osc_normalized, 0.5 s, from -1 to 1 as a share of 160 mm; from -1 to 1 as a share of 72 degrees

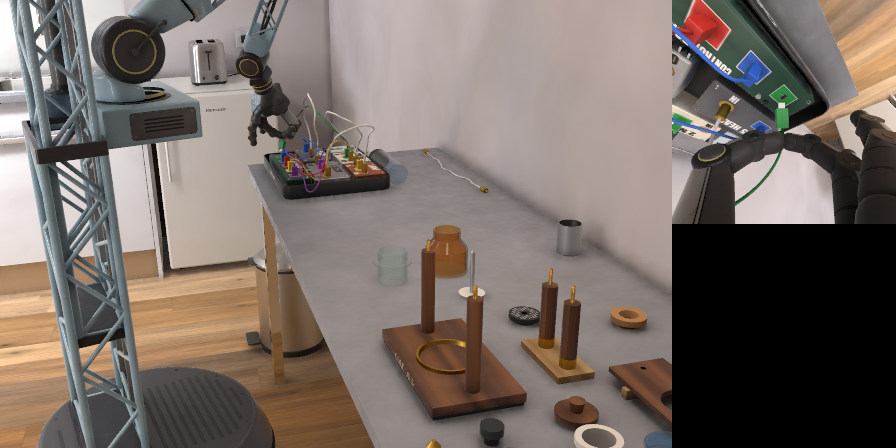R 564 399 103, 38 25 -89, -57 82 -1, 0, tips 0 -11 159, 30 95 176, 0 7 162, -30 95 176. Base. Camera -250 -1659 599, 41 85 -33, 90 -44 -3

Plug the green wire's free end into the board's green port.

[-0.003, -0.065, 0.028, 0.055, -0.166, -0.440, 1.00, 0.000, 0.000, 0.000, 0.000, 0.000, 0.000, 0.000, 0.000, 0.000, 0.000, 0.000, 0.000, 0.000, 0.000, 0.000]
